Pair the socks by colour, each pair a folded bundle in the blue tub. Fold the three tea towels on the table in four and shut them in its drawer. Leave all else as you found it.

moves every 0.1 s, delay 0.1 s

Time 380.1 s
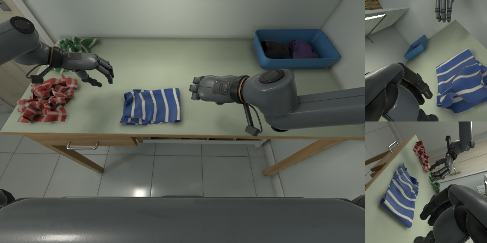C561 R521604331498585552404484524029t517524623i526570625m506570625r485569621e619528270 L427614359525596508408526472027t517475624i525431625m506431625r486432621e377550269 E500560

R523500504495512508500
R523500504496512508500
R523501504496512507500
R524501505496513507500
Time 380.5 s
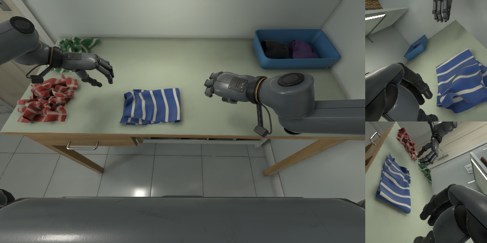C561 R531604332497589546413475542029t517524623i526570625m506570625r485569621e623529259 L427614359525596508408526472027t517475624i525431625m506431625r486432621e377550269 E500560

R524501505496513508500
R524502504496512508500
R525502503496512508500
R525502504495513508500
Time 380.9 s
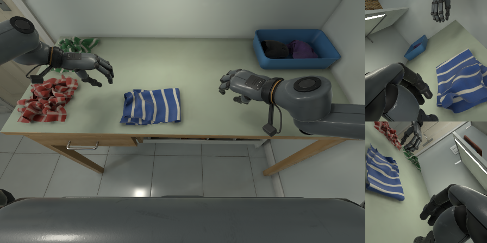C561 R542605334495591542426469559029t517524623i526570625m506570625r485569621e625529250 L427614359525596508408526472027t517475624i525431625m506431625r486432621e377550269 E500560

R525503504495513508500
R525503504496512508500
R526503504496512507500
R526504503495512507500
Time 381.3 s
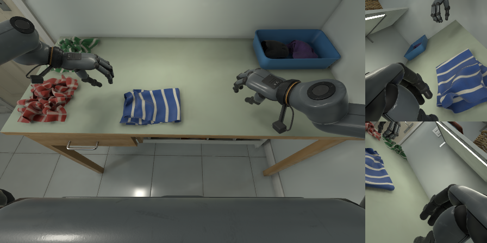C561 R553606335492593537442466574029t517524623i526570625m506570625r485569621e625527244 L427614359525596508408526472027t517475624i525431625m506431625r486432621e377550269 E500560

R526505503495513508500
R527504504496513508500
R523504503496510507500
R516503501497507505500
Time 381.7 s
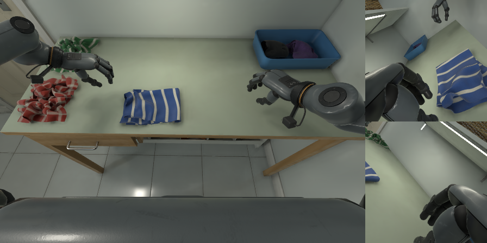C561 R563608336488594533460465585029t517524623i526570625m506570625r485569621e624525240 L427614359525596508408526472027t517475624i525431625m506431625r486432621e377550269 E500560

R509502501499504503500
hold
hold
hold
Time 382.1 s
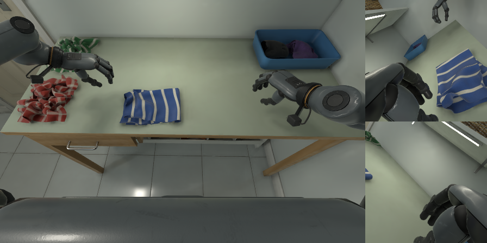C561 R566609336487594532464465587029t517524623i526570625m506570625r485569621e624525240 L427614359525596508408526472027t517475624i525431625m506431624r486432621e377550269 E500560

B499500500
B491500500
B476500500
B461500500
B453500500
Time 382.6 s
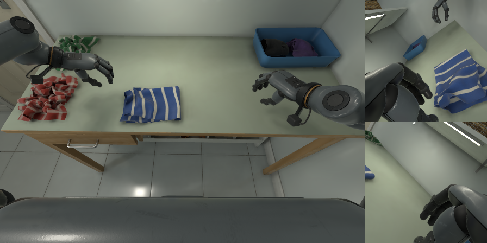C561 R566609336487594531464466587029t517524623i526570625m506570625r485569621e624525235 L427615358525597507408526471027t517475624i525431625m506431624r486432621e377549264 E500560

B454500500
B463500500
B478500500
R500503505
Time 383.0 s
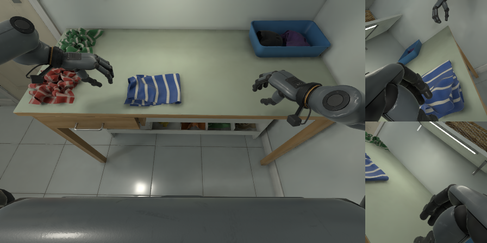C560 R566608337487594533464465586029t517524623i526570625m506570625r485569621e624525241 L427613360525596509408527472027t517475624i525431625m506431624r486432621e377550270 E500560

hold
R500501502499500500500
hold
hold
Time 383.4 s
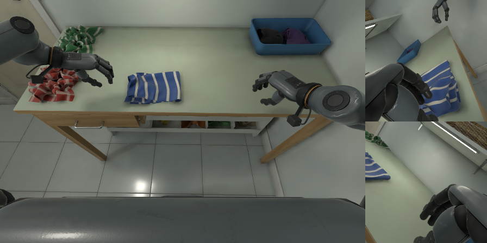C561 R566609336487594532464466587029t517524623i526570625m506570625r485569621e624525239 L427614359525596508408526472027t517475624i525431625m506431624r486432621e377549268 E500560

hold
hold
hold
hold
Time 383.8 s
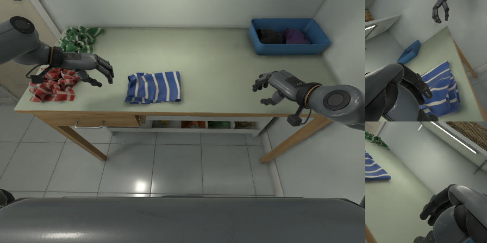C561 R566609336487594532464466587029t517524623i526570625m506570625r485569621e624525239 L427614359525596508408526472027t517475624i525431625m506431624r486432621e377550269 E500560

hold
L498500497501498499500
L496500495501495498500
L492500490503491497500
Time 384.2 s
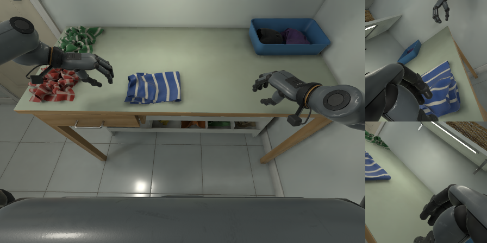C561 R566609336487594532464466587029t517524623i526570625m506570625r485569621e624525239 L426614358526596509409527470027t517475624i525431625m506431624r486432621e376549267 E500560

L488501484504488495500
L487501482505487494500
L487501483505487494500
L489502486504488495500
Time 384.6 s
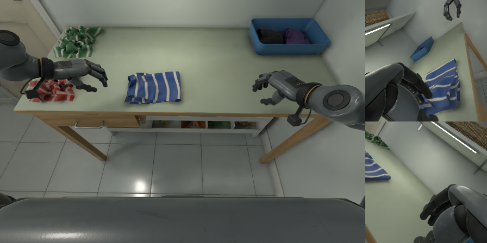C560 R566609336487594532464465587029t517524623i526570625m506570625r485569621e624525240 L421614352531593522419537455027t517475624i525431625m506431624r486432621e373541255 E500560

L491503488503490496500e498493481
L492503489503491496500e497504479
L492503489503492496500e497509476
L492503489503492496500e498510475
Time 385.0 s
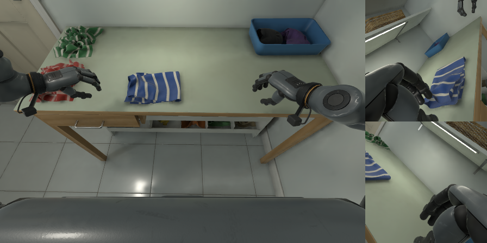C561 R566609336487594532464466587029t517524623i526570625m506570625r485569621e624525239 L418615347532590530428543446027t517475624i525431625m506431624r486432621e372541246 E500560

L491502489502491497500e498512474
L490503487503489496500e499512470
L489504484504488495500e500517465
L488505483505487495500e503523461
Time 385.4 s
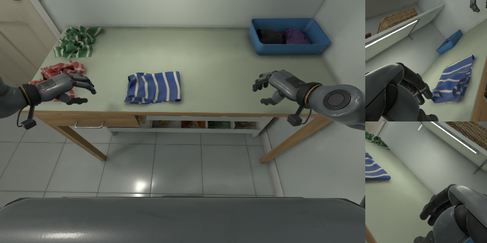C561 R566609336487594532464466587029t517524623i526570625m506570625r485569621e624525239 L414616342532587538439550439027t517475624i525431625m506431624r486432621e371547232 E500560

L487505483505486495500e506525459
L487506483504486494500e509526460
L488507484504486494500e513529462
L489509483506486496500e518532460
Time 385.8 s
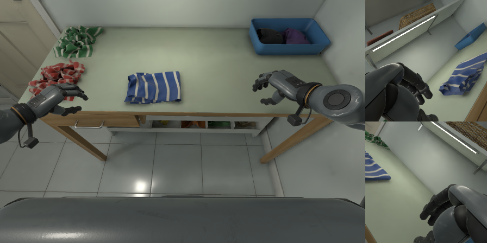C561 R566608336487594532464466587029t517524623i526570625m506570625r485569621e624525239 L408618336530581551457559431027t517475624i525431625m506431624r486432621e375558215 E500560

L489511482507487497500e524536459
L489516481508487497500e532542460
L489521480508487498500e543549462
L489526480508487498500e554554467
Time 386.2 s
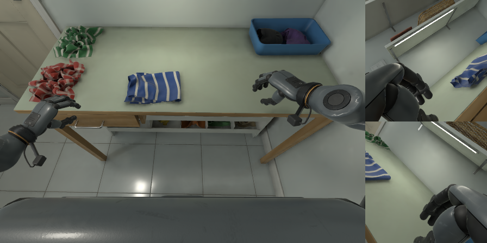C561 R566609336487594532464466587029t517524623i526570625m506570625r485569621e624525239 L402624328522573564474568431027t517475624i525431625m506431624r486432621e389576197 E500560

L489530482508487498500e561553476
L490533485508487498500e561548487
L491535488507487498500
L493536494507488498500
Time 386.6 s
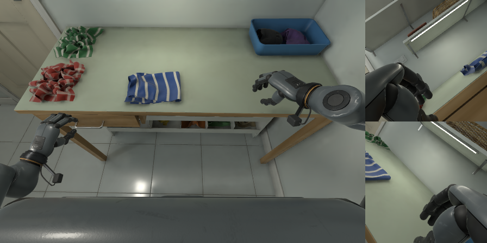C561 R566609336487594532464466587029t517524623i526570625m506570625r485569621e624525239 L397637321510564576489577437027t517475624i525431625m506431624r486432621e415597191 E500560

L494537500506490498500
L497531504504493499500
L499522506503496500500e511513515
L499511504
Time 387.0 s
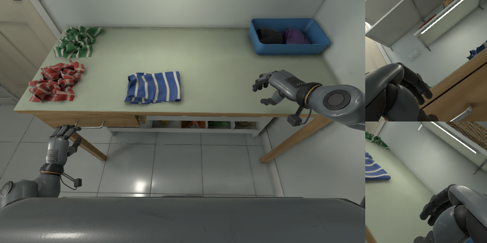C561 R566609336487594532464466587029t517524623i526570625m506570625r485569621e624525239 L394652321501557582499582443027t517475624i525431625m506431624r486432621e428608198 E500560

L499504501
hold
hold
L500501503
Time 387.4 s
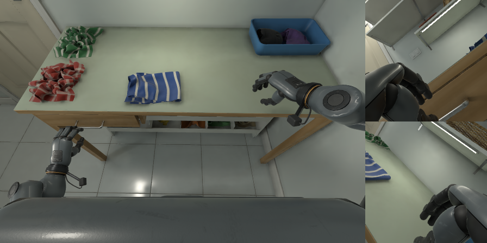C561 R566609336487594532464466587029t517524623i526570625m506570625r485569621e624525239 L394653322500557582499582443027t517475624i525431625m506431624r486432621e428608198 E500560

L500504506
L501509512
L501513517
L502514519
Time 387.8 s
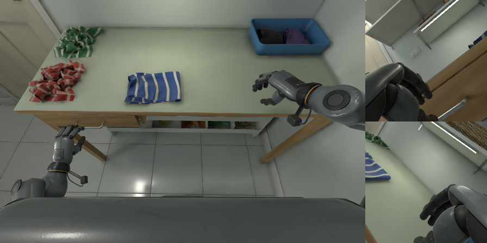C561 R566609336487594532464466587029t517524623i526570625m506570625r485569621e624525239 L395656326501557582499582443027t517475624i525431625m506431624r486432621e428611204 E500560

L502514519
L502514519
L502513519e496507519
L501510514
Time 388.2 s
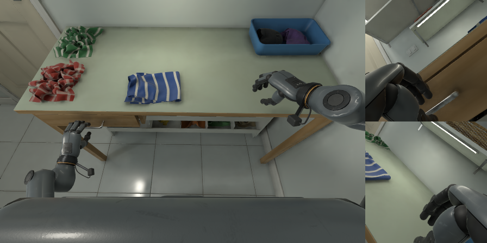C561 R566609336487594532464466587029t517524623i526570625m506570625r485569621e624525239 L395662335501557582499582443027t517475624i525431625m506431624r486432621e427615212 E500560

L500506508
L500502503
hold
L500500500
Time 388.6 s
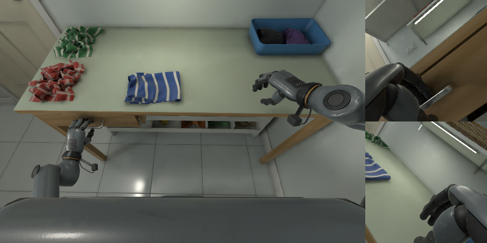C561 R566609336487594532464466587029t517524623i526570625m506570625r485569621e624525239 L395664337500557582499582443027t517475624i525431625m506431624r486432621e427615215 E500560

hold
Lt500497500i500503500m500503500r500504500
Lt500495500i500505500m500505500r501506500
Li500505500m500505500
Lt500496500i500505500m500505500r501506500
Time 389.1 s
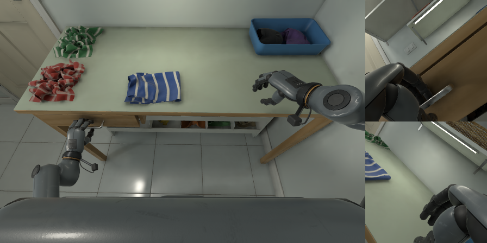C561 R566609336487594532464466587029t517524623i526570625m506570625r485569621e624525239 L395664337500557582499582443019t517471624i525436625m506436625r486437621e427616215 E500560

Lt500496500i500505500m500505500r501506500
Lt500496500i499505500m500505500r501506500
Lt500496500i499506500m500505500r501506499
Lt500496500i499506500m500505500r501506499
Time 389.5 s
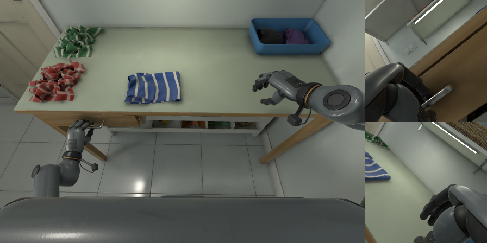C561 R566609336487594532464466587029t517524623i526570625m506570625r485569621e624525239 L395664337500557582499582443009t517467624i525442625m506442625r487444621e427615215 E500560

Lt500496500i499506500m500505500
Lt500495500i500505500m500505500r500500499
Lt500495500m500504500r500499500
Lt500495500
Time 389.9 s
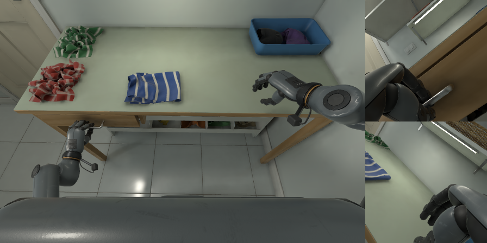C561 R566609336487594532464466587029t517524623i526570625m506570625r485569621e624525239 L395664337501557582499582443000t517462624i524446626m506447625r487445621e427615215 E500560

Lt501491497i499508497m500502499r500502499
Lt502481492i499515494m500504497r500503499
Lt504473487i498519491m500507496r500504498
Lt504475488
Lt504475488i498519492r500503499
